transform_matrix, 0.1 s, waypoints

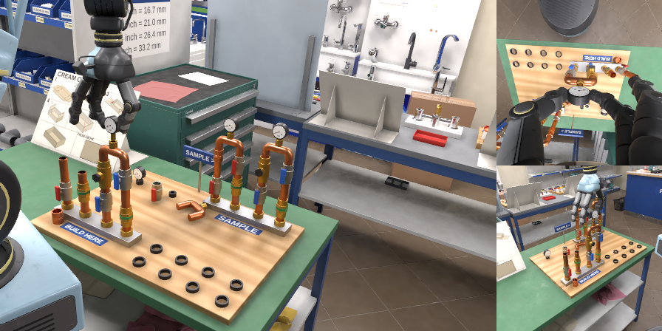R 466 351 342, -2 -6 -100, -31 95 -5, 34, tips 0 -31 175, 30 95 176, 0 27 177, -30 96 176. Base. Camera -1 -558 718, 65 63 -42, 72 -69 9
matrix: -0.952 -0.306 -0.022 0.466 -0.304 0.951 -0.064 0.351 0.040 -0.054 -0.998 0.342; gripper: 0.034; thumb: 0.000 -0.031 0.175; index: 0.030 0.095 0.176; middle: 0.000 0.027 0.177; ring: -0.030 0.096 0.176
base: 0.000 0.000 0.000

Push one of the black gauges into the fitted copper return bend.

matrix: -0.952 -0.306 -0.021 0.466 -0.304 0.951 -0.063 0.351 0.040 -0.054 -0.998 0.339; gripper: 0.020; thumb: 0.000 -0.002 0.164; middle: 0.000 -0.015 0.157
